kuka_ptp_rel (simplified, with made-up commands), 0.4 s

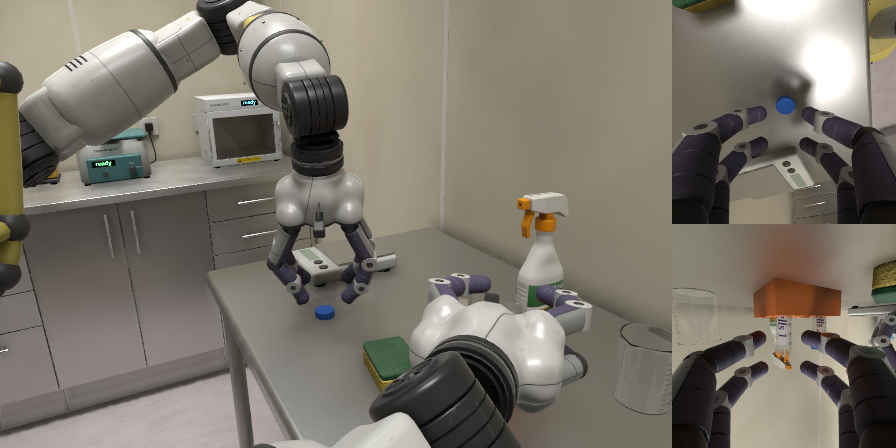R joints 68 26 -69 80 117 -27 -139, 906 102 116, 33 92 -20, -94 34 1, 57, tips 29 -42 235, 29 41 234, -29 41 234, -29 -41 234. L joints 125 34 -126 110 109 -81 70, 619 316 54, -3 22 -98, -99 -12 1, 57, tips 29 41 235, 29 -41 234, -29 -41 234, -29 41 234. Torso joints 591. Camera 767 -521 448, -14 94 -31, 99 13 -4

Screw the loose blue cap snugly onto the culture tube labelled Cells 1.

R: PTP_REL {A1 -0.10, A2 -1.53, A3 0.04, A4 -1.63, A5 -0.07, A6 0.00, A7 -0.58}
R: GRIP(57.9)
L: PTP_REL {A1 -2.70, A2 0.76, A3 1.63, A4 0.24, A5 -2.25, A6 -0.55, A7 1.11}
L: GRIP(57.6)
